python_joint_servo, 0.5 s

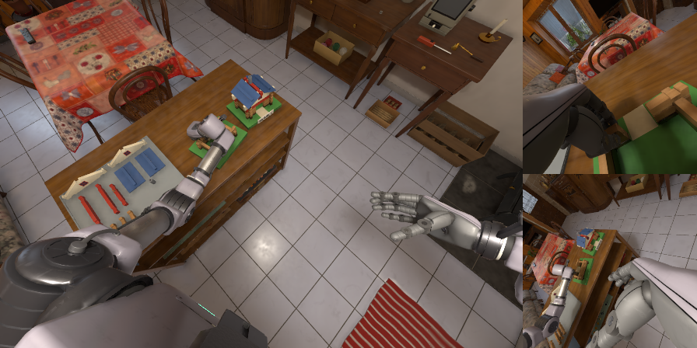R joints -35 128 120 12 36 167, 399 -174 427, -50 80 -33, 77 24 -59, 96, tips 15 -12 123, 26 105 124, 5 106 125, -16 106 122, -40 102 103. L joints 19 14 67 -28 -83 88, 495 511 73, 1 7 -100, 0 -100 -7, 11, tips 15 -33 124, 21 -58 126, 5 -59 125, -12 -43 55, -28 -40 50. Torso joints 770. Base. Head 30 69. Camera 209 28 838, 32 18 -93, 50 -87 0
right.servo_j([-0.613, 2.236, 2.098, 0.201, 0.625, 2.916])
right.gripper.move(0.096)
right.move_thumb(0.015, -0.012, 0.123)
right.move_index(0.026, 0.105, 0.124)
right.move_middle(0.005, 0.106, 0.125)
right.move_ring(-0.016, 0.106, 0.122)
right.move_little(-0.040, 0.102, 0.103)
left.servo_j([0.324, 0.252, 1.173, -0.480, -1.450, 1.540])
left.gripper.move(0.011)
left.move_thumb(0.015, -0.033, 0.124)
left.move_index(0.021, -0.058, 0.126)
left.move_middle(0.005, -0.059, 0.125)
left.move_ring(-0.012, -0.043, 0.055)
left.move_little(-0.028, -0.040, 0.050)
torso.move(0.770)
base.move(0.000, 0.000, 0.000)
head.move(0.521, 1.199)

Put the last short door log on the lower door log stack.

left.servo_j([0.324, 0.253, 1.179, -0.479, -1.455, 1.538])
left.gripper.move(0.026)
left.move_thumb(0.015, -0.026, 0.124)
left.move_index(0.022, -0.067, 0.125)
left.move_middle(0.005, -0.067, 0.125)
left.move_ring(-0.012, -0.042, 0.060)
left.move_little(-0.027, -0.038, 0.055)
